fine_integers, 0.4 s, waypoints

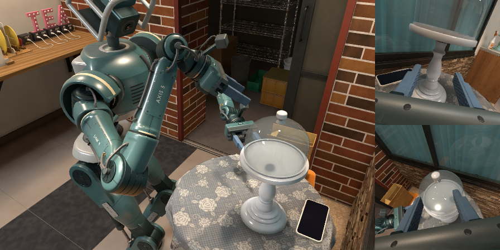R 485 -205 1218, 77 28 -58, 33 -94 -1, 56. L 523 -37 940, 50 -87 -4, -87 -50 1, 60. Base. Camera 542 -892 1562, -23 81 -54, 96 27 -1
48538,-20525,121845,-26183,-4431,-13492,5574,52295,-3680,93988,16210,-9284,15520,6001,0,0,0

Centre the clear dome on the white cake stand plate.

done
